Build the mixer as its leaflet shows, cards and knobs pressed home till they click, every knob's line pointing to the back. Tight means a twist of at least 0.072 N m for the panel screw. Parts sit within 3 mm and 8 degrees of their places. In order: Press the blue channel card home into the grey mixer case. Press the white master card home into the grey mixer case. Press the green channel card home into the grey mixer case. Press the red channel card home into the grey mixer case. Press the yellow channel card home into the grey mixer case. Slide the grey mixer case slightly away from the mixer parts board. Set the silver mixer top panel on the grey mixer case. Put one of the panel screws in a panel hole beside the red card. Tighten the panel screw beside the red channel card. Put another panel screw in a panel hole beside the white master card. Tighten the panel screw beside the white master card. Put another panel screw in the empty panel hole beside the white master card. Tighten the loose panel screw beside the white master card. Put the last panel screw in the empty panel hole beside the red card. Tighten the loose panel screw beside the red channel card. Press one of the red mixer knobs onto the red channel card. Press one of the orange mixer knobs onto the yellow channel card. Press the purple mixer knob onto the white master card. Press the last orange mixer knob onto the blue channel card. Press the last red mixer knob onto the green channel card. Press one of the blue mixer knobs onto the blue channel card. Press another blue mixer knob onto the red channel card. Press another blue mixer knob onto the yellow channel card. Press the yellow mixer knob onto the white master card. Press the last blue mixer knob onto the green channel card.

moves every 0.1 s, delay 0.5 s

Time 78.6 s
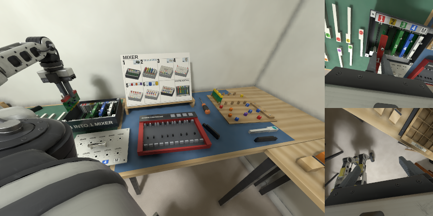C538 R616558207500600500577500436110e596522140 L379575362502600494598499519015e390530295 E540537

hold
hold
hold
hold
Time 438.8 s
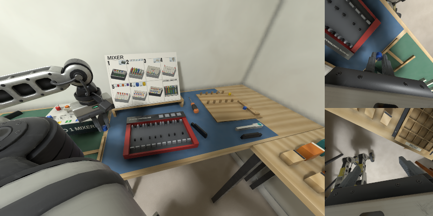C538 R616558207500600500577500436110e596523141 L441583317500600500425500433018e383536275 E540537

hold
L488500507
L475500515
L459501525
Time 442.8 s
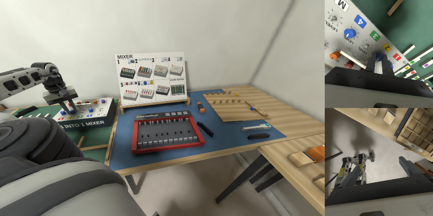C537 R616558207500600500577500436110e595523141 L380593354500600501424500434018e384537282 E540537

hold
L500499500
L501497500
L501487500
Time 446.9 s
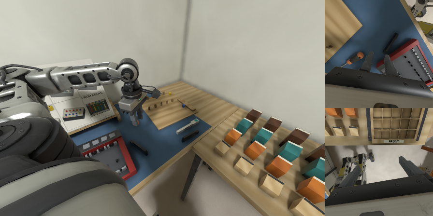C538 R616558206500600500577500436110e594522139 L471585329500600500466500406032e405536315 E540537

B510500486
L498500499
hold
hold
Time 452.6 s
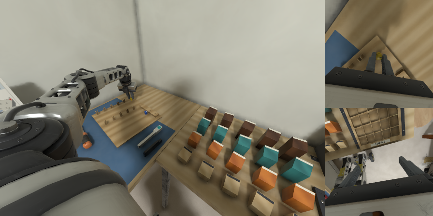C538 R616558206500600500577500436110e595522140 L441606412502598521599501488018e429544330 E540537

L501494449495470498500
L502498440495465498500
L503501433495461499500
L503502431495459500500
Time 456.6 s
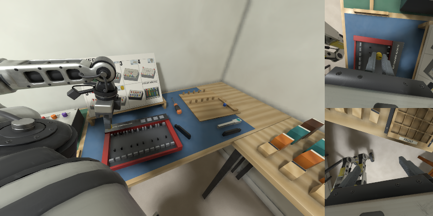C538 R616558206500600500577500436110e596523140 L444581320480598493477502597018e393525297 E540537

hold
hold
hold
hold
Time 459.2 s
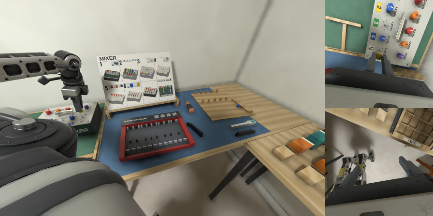C538 R616558206500600500577500436110e595523140 L399582346479597493472501596018e387521282 E540537

L492515499
L493517499
L497516500
L500515500
L500514500
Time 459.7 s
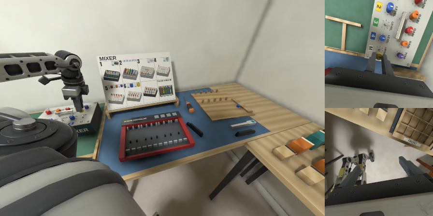C538 R616558206500600500577500436110e595523140 L400582346479598493472501596018e387521282 E540537

L500513500
L500513500
L500514500
hold
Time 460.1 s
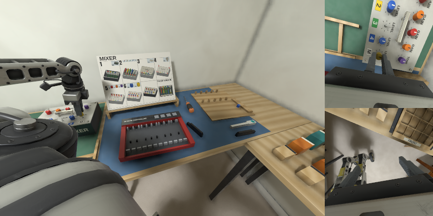C538 R616558206500600500577500436110e595523140 L397589346479597493471501596018e387521283 E540537

hold
hold
L500505500
L500499500e499502498
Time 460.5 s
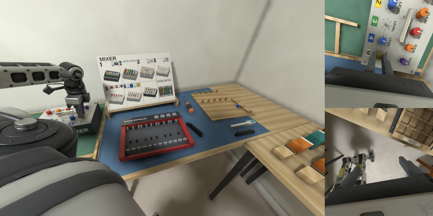C537 R616558206500600500577500436110e595523141 L397591347478597494471499596018e386521284 E540537

L500498500500500499500e499503499
L501498500500499500512
hold
L500498500500500500500
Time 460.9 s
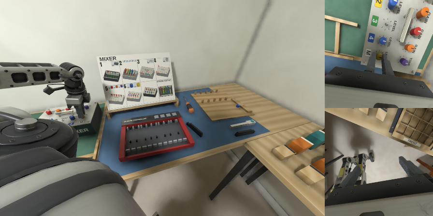C537 R616558206500600500577500436110e595523140 L397592346478597493471500596018e387521284 E540537

hold
L500498500
L502489499
L507480496500501499500
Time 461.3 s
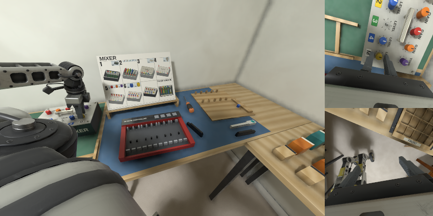C538 R616558206500600500577500436110e595523140 L397591346478597493470500595030e387522283 E540537

L524484484499503499500
L542494473499504498500e498498491
L555500472500506497500e499502497
L561500478500508496500e502507510
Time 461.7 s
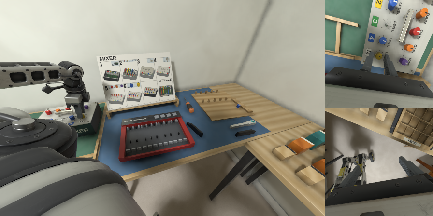C538 R616558206500600500577500436110e595523140 L397590346479597493470500596030e387522283 E540537

L565501492499510496500
L567501505499511495500
L567501514499512495500
L566501517499512494500
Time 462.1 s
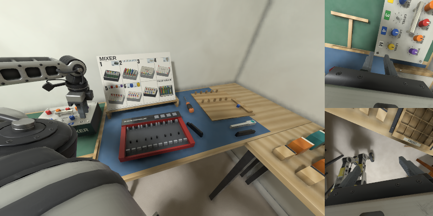C538 R616558206500600500577500436110e595522140 L410585338480598494475501597030e386520280 E540537

L565501519500512494500
L565500519500512495500
L565500519501512495500
L565501519501512495500
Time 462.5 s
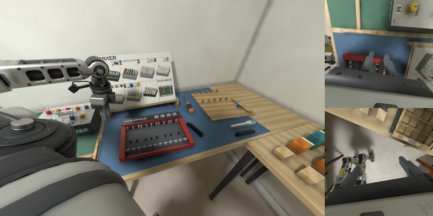C538 R616558206500600500577500436110e595523140 L438585336486599496490502599030e389524290 E540537

L562501518501512495500e548516533
L557500516501511496500e546512526
L543499513501508497500e535509517
L529501508501505498500e524506510
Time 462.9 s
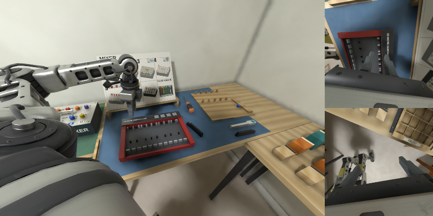C538 R616558206500600500577500436110e595523140 L469585345493600498510503599030e407539317 E540537

L514501504
L504500501501501499500
hold
hold
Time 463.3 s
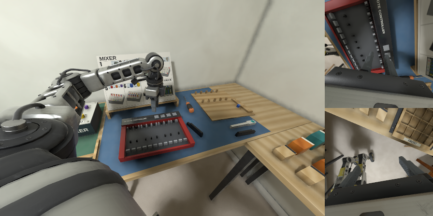C538 R616558206500600500577500436110e595523140 L491585352498600499525501597030e423544327 E540537

L500500500
hold
B504500496
B513500485
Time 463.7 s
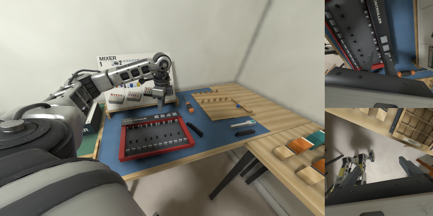C538 R616558206500600500577500436110e595523140 L496585353500600500528500596030e430546330 E540537

B526499470
R502501500 L502501501 B539498455
L503501501 B550498442
B557497433
R500500500 B561496429
B561496429
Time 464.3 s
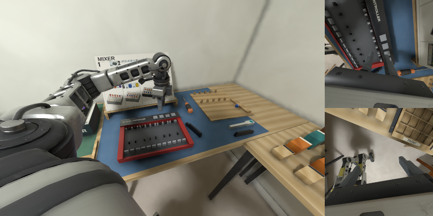C537 R616558206500600500577500436110e596523140 L496585353500600501528499596030e430546330 E540537

B558496432
B551497439
B542498450
B530499464
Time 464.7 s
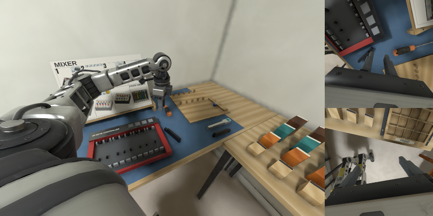C538 R616558206500600500577500436110e595522139 L496585353500600500528500596030e435546334 E540537

B517499480
R499500500 L498499499
L497499499
hold
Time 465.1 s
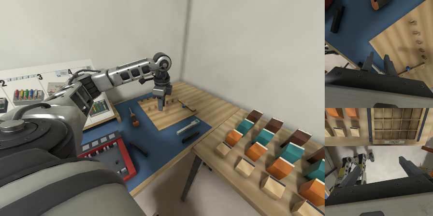C538 R616558206500600500577500436110e595522139 L496585353500600500528500596030e433546332 E540537

hold
R501500501
hold
hold
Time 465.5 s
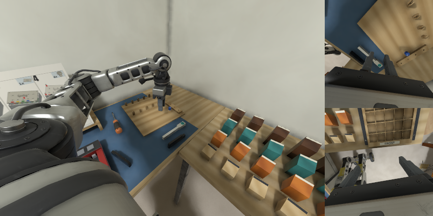C538 R616558206500600500577500436110e595522140 L496585353500600500528500596030e429546330 E540537

hold
R500500500 L503500506500511500500
L506500513500524500500
L508500520500534500500
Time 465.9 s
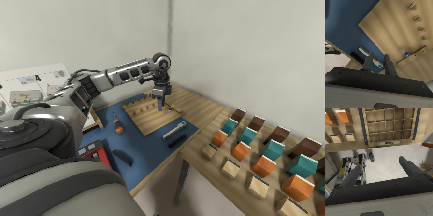C538 R616558206500600500577500436110e595523140 L496585353500600500528500596030e429546330 E540537

L509500523500540500500
L510500524500542500500
L511500524500543500500
L511500523500543500500
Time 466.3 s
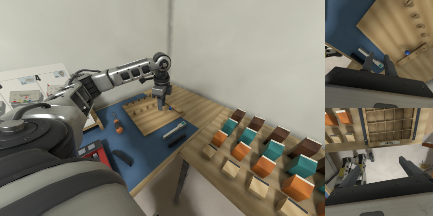C538 R616558206500600500577500436110e596523140 L497585356500600500543500590030e431546331 E540537

L510500524500543500500
L510500524501543500500
L510500524501543499500
L510500524500543500500
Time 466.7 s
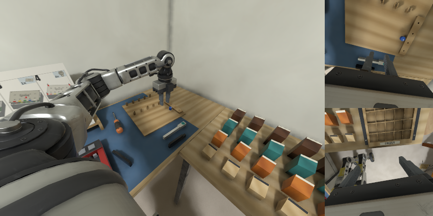C538 R616558206500600500577500436110e595523140 L501585366500600500587500550030e439546333 E540537

L510500524500543500500
L511503523500543500500
L509508522501539499500
L506518515501527500500
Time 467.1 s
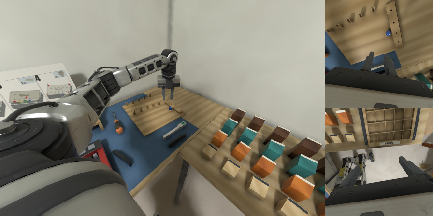C538 R616558206500600500577500436110e595523140 L505585376500600500599500489030e448544335 E540537

L503527507500514500500
L501532502500505500500
L500532501
L500528500
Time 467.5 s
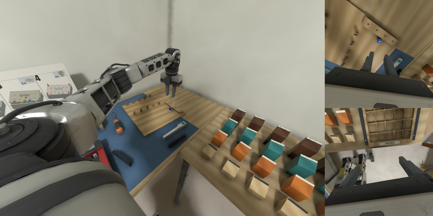C538 R616558206500600500577500436110e595523140 L509586385500600499579500439030e457542335 E540537

L500522500
L500513500
hold
hold
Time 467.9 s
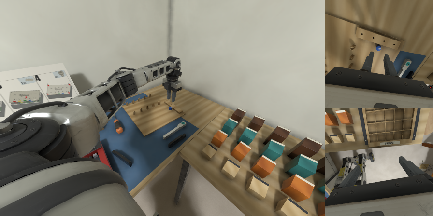C538 R616558206500600500577500436110e595523140 L510599388500600500566500425030e463546335 E540537

hold
hold
hold
L499499499
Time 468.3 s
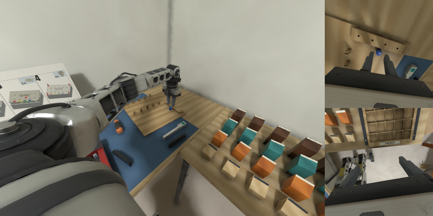C538 R616558206500600500577500436110e595523140 L510605388500600500567500425030e463549334 E540537

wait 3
L500508500500502500500
L500516500500503500500
L500519500
L500516500
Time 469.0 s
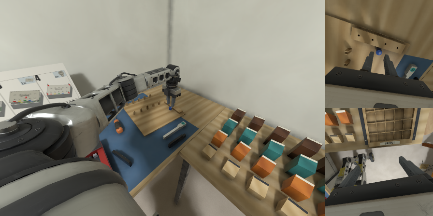C538 R616558206500600500577500436110e596523140 L510605388500600500567500425030e462549334 E540537

L500510500
hold
hold
L500499500500500500470
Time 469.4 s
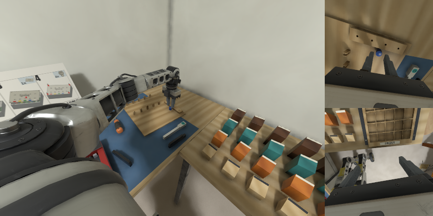C538 R616558206500600500577500436110e595523140 L510608388500600500565500424030e463550334 E540537

hold
hold
hold
hold
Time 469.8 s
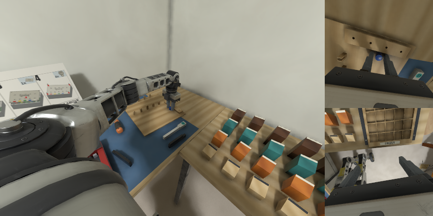C538 R616558206500600500577500436110e595523140 L510613388500600500565500424030e463552333 E540537

hold
L500490500
L500477500500497500500
L500464500500486500500
L500455499500473500500
L497449496500462500500
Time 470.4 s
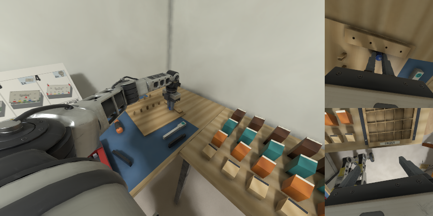C538 R616558206500600500577500436110e595523140 L510613388500600500565500424018e463552333 E540537

L492449491500456500500
L483465478500458500500
L474483467499462500500
L467495458499464500500
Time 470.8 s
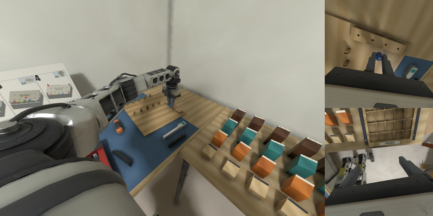C538 R616558206500600500577500436110e596523140 L510604388500600500571500429018e462549334 E540537

L463499452499463500500
L460500448499462500500
L459501448499462500500
L459501447498462500500
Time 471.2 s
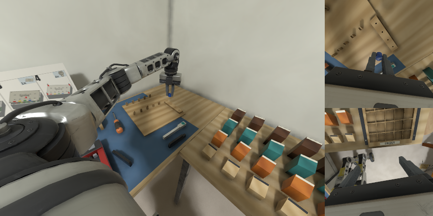C538 R616558206500600500577500436110e595523140 L505584381500600501599500487018e448543335 E540537

L460501447498462500500
L461501449499463500500
L463501451499465500500
L469501459498470500500
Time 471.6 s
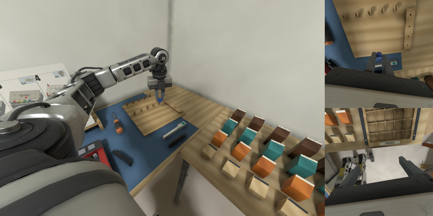C538 R616558206500600500577500436110e596523140 L489583361500600501591499541018e423543327 E540537

L478501471498479500500
L488501483499488500500
L495501493499495500500
hold
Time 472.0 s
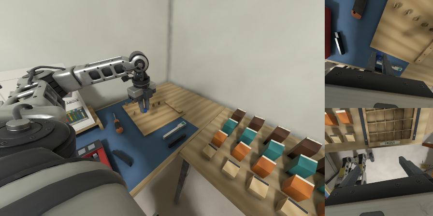C538 R616558206500600500577500436110e596523140 L475583342500600501562499578018e407538317 E540537

L500500500
hold
B497500503
B490500511
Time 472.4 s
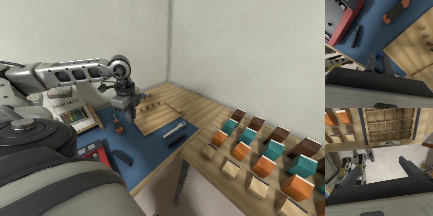C538 R616558206500600500577500436110e596523140 L464583329500600500533500595018e396531305 E540537

B481500523
L498500499 B471499536
R499499500 B461498547
B452497557
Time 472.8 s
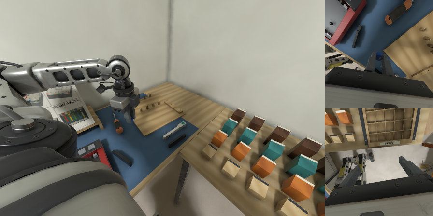C538 R616558206500600500577500436110e595523140 L464583328500600499532501595018e396531305 E540537

R499500500 L499499499501499500500 B446497565
B441496571
R500500501 L499500500500500500500 B438496576
B436495578
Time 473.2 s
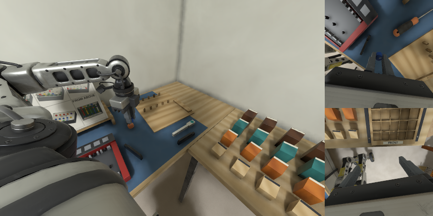C538 R616558206500600500577500436110e595523139 L464583328500600499532501595018e399531308 E540537

B435495579
B437496577
B440496573
L501500500 B445496567
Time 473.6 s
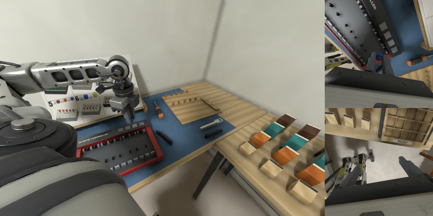C538 R616558207500600500577500436110e596524140 L464583328500600500532500595018e396531304 E540537

B451497559
B459498550
R501500500 L501500501 B468499539
B477499528
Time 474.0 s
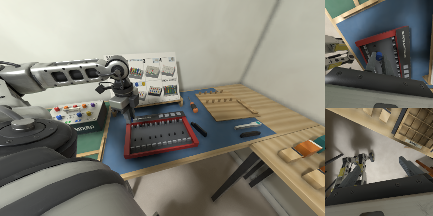C538 R616558207500600500577500436110e597524140 L464583329500600500532500595018e401531309 E540537

R501501500 L502500501 B487500516
R501501500
hold
hold
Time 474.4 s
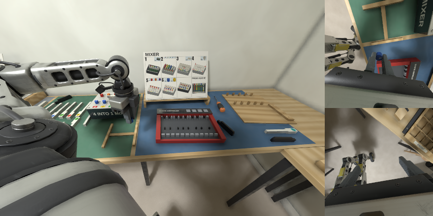C538 R616558207500600500577500436110e597524140 L464583328500600500532500595018e399531307 E540537

hold
hold
hold
L495500511
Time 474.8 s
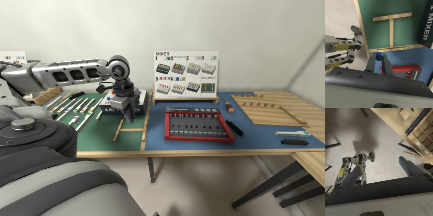C538 R616558206500600500577500436110e596523140 L464583329500600500532500595018e396531305 E540537

L488500524
L480501539
L475501550500501500500
L472501556
L471501559
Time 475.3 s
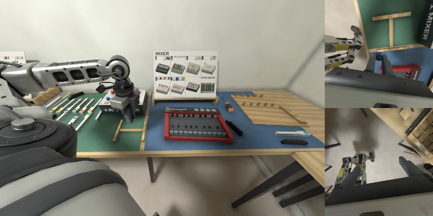C538 R616558206500600500577500436110e596523140 L464583329500600500532500595018e396531305 E540537

L471501560501501500500
L471501560
L472500557
L475500552
